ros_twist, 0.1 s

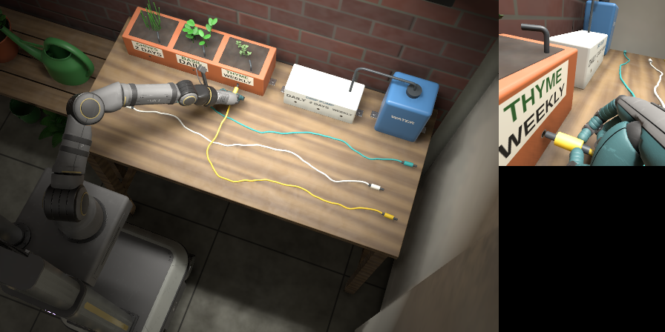R 632 -263 878, 60 -1 -80, -2 -100 0, 3, tips 14 28 91, 15 48 92, 5 38 53. Base. Camera -225 -666 2570, 35 15 -93, 36 -93 -1

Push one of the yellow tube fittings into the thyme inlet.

twist: {linear: {x: 0.017, y: 0.000, z: -0.005}, angular: {x: 0.00, y: 0.00, z: 0.00}}
gripper: {position: 0.000}
thumb: {thumb_x: 0.000, thumb_y: 0.000, thumb_z: 0.000}
index: {index_x: 0.000, index_y: 0.000, index_z: 0.000}
middle: {middle_x: 0.000, middle_y: 0.000, middle_z: 0.000}
cmd_vel: {linear: {x: 0.000, y: 0.000}, angular: {z: 0.00}}
